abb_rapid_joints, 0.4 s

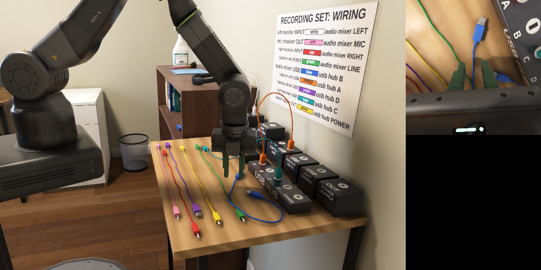R joints 33 55 87 10 36 -88, 461 -313 803, 9 7 -99, 72 -69 2, 28. Torso joints 478. Base. Camera 19 -835 1153, 52 79 -34, 84 -55 0
MoveAbsJ [33.4,54.8,87.0,10.3,36.3,-87.9], vmax, fine, tool0;
g_MoveTo 28.0;
Set_torso [478.0];
Set_base [0.0,0.0,0.0];

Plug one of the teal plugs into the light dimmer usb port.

MoveAbsJ [34.0,52.1,86.0,12.1,31.4,-59.7], vmax, fine, tool0;
g_MoveTo 28.2;
Set_base [-0.1,-0.2,0.0];
